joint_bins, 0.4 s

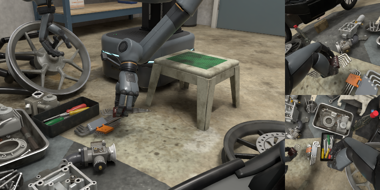R joints 64 18 -45 51 -117 85 -113, 597 69 290, -50 46 -73, 69 -30 -66, 22, tips 17 28 124, 25 66 125, 6 66 124, -13 40 67. L joints 54 64 -103 96 17 -56 154, 577 331 115, 25 -15 -96, -51 -86 0, 35, tips 17 -22 123, 26 -73 125, 6 -73 124, -14 -42 56. Torso joints 48. Camera 1140 906 539, -70 -58 -42, -64 77 1

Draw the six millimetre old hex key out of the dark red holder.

120 121 137 119 142 134 143 58 128 128 128 128 128 128 128 128 128 128 128 128 113 153 137 169 82 126 142 55 128 128 128 128 128 128 128 128 128 128 128 128 128
